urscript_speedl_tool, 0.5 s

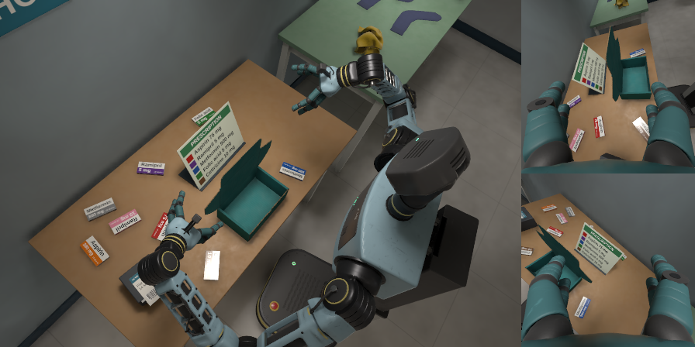R 207 811 738, -76 63 16, -2 -28 96, 112, tips 19 -66 131, 19 66 131, -19 66 131, -19 -66 131. L -72 913 358, 28 56 78, 80 31 -51, 112, tips 19 66 131, 19 -66 131, -19 -66 131, -19 66 131. Base. Camera 2105, 10 88 47, 99 -11 0

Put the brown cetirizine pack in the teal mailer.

speedl(in_tool([-0.001, 0.004, 0.001, 0.00, 0.00, 0.00]), a=5) # right
rq_move(0) # right
set_thumb([0.000, 0.000, 0.000]) # right
set_index([0.000, 0.000, 0.000]) # right
set_middle([0.000, 0.000, 0.000]) # right
set_ring([0.000, 0.000, 0.000]) # right
speedl(in_tool([0.001, -0.003, 0.003, 0.00, 0.00, 0.00]), a=5) # left
rq_move(0) # left
set_thumb([0.000, 0.000, 0.000]) # left
set_index([0.000, 0.000, 0.000]) # left
set_middle([0.000, 0.000, 0.000]) # left
set_ring([0.000, 0.000, 0.000]) # left
set_base([0.182, -0.202, 0.449])
